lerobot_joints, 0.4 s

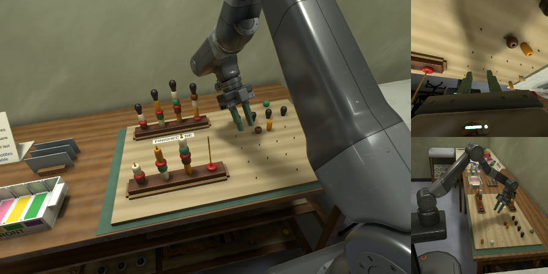R joints -9 56 67 -5 87 -9, 565 -7 107, -47 -16 -87, 33 -95 -1, 34. Torso joints 472. Base. Camera 16 243 533, 77 -16 -61, -27 -96 -9
{"j1.pos": -8.7, "j2.pos": 55.7, "j3.pos": 67.1, "j4.pos": -4.8, "j5.pos": 86.7, "j6.pos": -8.9, "grip.pos": 31, "t1.pos": 472.5, "forward.pos": 0.0, "left.pos": 0.0, "turn_left.pos": 0.0}

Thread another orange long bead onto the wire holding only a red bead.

{"j1.pos": -2.9, "j2.pos": 57.9, "j3.pos": 64.0, "j4.pos": -16.1, "j5.pos": 83.8, "j6.pos": -28.1, "grip.pos": 31, "t1.pos": 472.4, "forward.pos": -0.1, "left.pos": 0.0, "turn_left.pos": 0.0}
